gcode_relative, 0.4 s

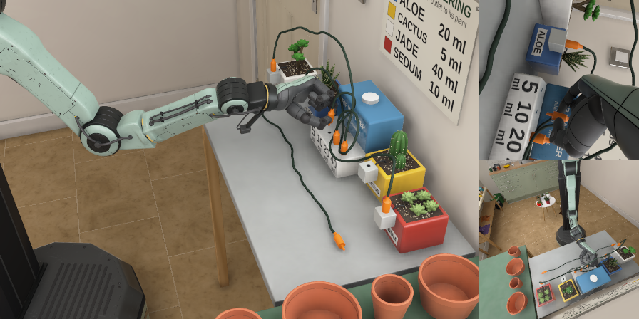R 876 47 102, 86 -28 -42, 38 91 16, 1, tips 22 42 129, 25 70 131, 8 54 75, -14 51 67. Camera 792 -1160 907, -10 79 -61, 99 9 -5

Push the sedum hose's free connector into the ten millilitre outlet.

G91 G1 X-1.1 Y-0.3 Z-11.1 A-2.5 B-6.2 C0.2 S0.0
M100 (index) -0.4 -1.0 -0.8
M100 (ring) 0.0 0.0 0.9
